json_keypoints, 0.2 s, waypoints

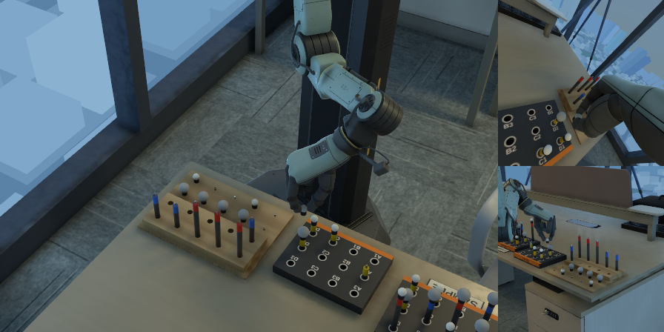R 392 371 130, 6 -4 -100, 84 -54 8, 1, tips 20 41 148, 21 70 150, 8 53 77, -14 51 68. Camera 1146 1079 1204, -47 -56 -68, -76 64 0
{"arm": {"points": [384.5, 375.8, 250.0, 383.3, 376.6, 129.6, 400.7, 365.3, 131.1], "thumb": [19.7, 41.4, 148.1], "index": [21.5, 69.6, 149.9], "middle": [8.5, 53.0, 76.6], "ring": [-13.6, 50.8, 68.2]}}

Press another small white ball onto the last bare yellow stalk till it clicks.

{"arm": {"points": [377.2, 426.4, 257.0, 375.5, 427.6, 136.6, 392.5, 417.0, 137.9], "thumb": [20.7, 50.1, 145.7], "index": [22.7, 60.8, 147.0], "middle": [8.4, 53.2, 76.3], "ring": [-13.6, 50.5, 68.4]}}
